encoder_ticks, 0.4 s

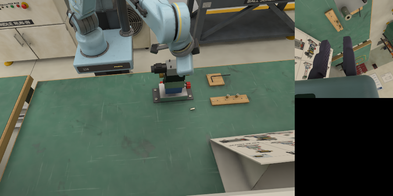R joints -36 33 4 79 5 78 -75, 464 430 244, -23 40 -89, -95 9 29, 24. Torso joints 471. Base. Camera 873 287 654, -56 -1 -83, 6 100 -5
1643,2429,2096,2943,2110,2934,1194,24,471,0,0,2048

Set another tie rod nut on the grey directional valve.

1739,2455,2234,2938,2093,2902,799,24,471,0,0,2048
